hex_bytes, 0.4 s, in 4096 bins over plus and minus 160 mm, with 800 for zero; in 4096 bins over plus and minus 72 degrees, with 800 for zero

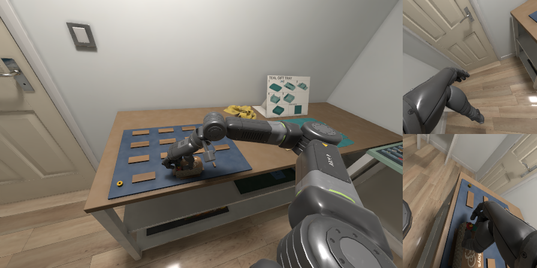R -41 421 317, 0 100 0, -100 0 -2, 17, tips 17 25 107, 17 69 108, 7 44 74, -10 40 65, -22 39 59. L -555 183 -103, 0 100 0, 61 0 -80, 96, tips 15 12 123, 21 -106 124, 4 -106 125, -13 -107 122, -28 -104 102. Base. Head -38 30. Camera 472, 6 61 79, 99 -10 0

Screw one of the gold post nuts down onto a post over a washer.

80E7F9670800800800D28800800800800800800800800800800800800800800800800800800800800800000800800800800800800800800800800800800800800800800800800800800
